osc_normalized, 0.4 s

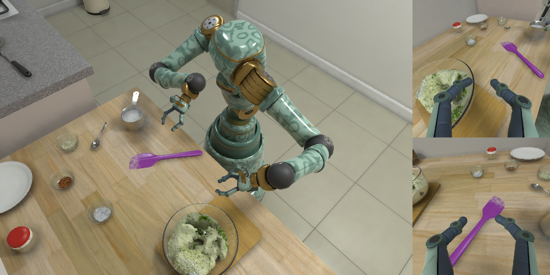R 364 121 135, 76 38 -53, 42 -91 -6, 35, tips 0 -23 96, 0 23 97. L 312 413 177, 74 -43 -52, -58 -80 -17, 23, tips 0 17 96, 0 -16 97. Camera 503 723 890, -25 -54 -80, -91 40 2

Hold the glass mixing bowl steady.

[-0.127, 0.182, -0.304, -0.056, 0.005, -0.457, 0.15, 0.000, 0.000, 0.000, 0.000, 0.000, 0.000, 0.140, 0.058, -0.223, 0.118, 0.018, -0.067, 0.44, 0.000, 0.000, 0.000, 0.000, 0.000, 0.000]
